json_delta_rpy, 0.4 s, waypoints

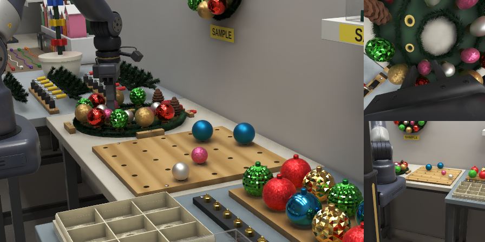R 432 263 28, 0 0 -100, -39 -92 0, 42. Base. Camera -32 -1342 423, 37 89 -26, 92 -40 -4

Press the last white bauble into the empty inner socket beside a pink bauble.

{"arm": {"position": {"x": -0.1, "y": -1.0, "z": 14.8}, "rotation": {"roll": 0.1, "pitch": -0.2, "yaw": 0.5}, "grip": 0.44}, "base": {"forward": -0.2, "left": 0.0, "turn_left": 0.0}}
